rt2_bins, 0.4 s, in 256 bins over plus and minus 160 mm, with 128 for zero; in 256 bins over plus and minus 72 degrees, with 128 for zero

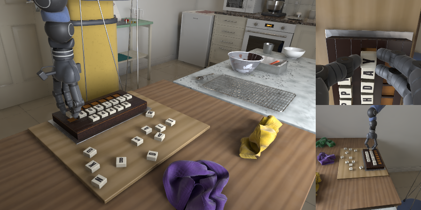R 613 -419 83, 1 0 -100, -99 -15 -1, 24, tips 0 -23 177, 15 23 178, -15 23 178. Base. Camera 1334 -626 475, -69 56 -46, 61 79 4

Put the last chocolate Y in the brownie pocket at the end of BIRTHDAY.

0 128 127 125 128 128 128 240 128 128 128 128 128 128 128 128 128 128 128 128
